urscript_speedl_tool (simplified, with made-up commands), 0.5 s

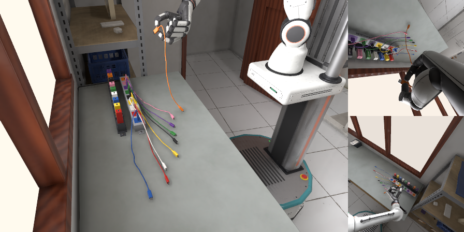R -74 312 1009, -86 2 -51, 37 71 -60, 1, tips 24 49 155, 26 80 158, 9 64 89, -14 61 79, -32 60 72. Base. Camera 651, 0 61 80, 100 0 0

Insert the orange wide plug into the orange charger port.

speedl(in_tool([0.077, -0.035, 0.017, 0.00, 0.00, 0.00]), a=5)
rq_move(255)
set_thumb([0.000, 0.000, 0.000])
set_index([0.000, 0.000, 0.000])
set_middle([0.000, 0.000, 0.000])
set_ring([0.000, 0.000, 0.000])
set_little([0.000, 0.000, 0.000])
set_base([0.000, 0.000, 0.000])
